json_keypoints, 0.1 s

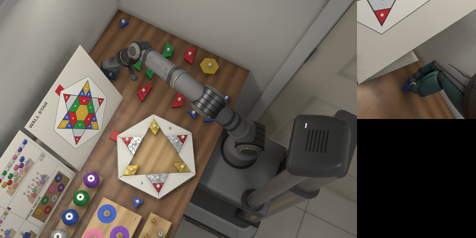R 628 -15 30, 0 0 -100, 94 34 0, 3, tips 13 31 104, 20 46 105, 5 48 105. Base. Camera 221 591 1461, 6 -37 -93, -90 -43 11
{"arm": {"points": [627.2, -15.0, 150.4, 616.7, -19.1, 30.4, 638.7, -11.2, 30.5], "thumb": [13.3, 31.0, 103.8], "index": [20.3, 45.8, 104.6], "middle": [4.8, 48.3, 104.6]}, "base": [0.0, 0.0, 0.000]}

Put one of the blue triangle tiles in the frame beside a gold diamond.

{"arm": {"points": [626.8, -14.8, 163.5, 617.8, -18.4, 43.4, 636.7, -11.6, 43.5], "thumb": [14.0, 39.7, 101.0], "index": [19.1, 41.5, 103.1], "middle": [4.7, 43.4, 102.2]}}
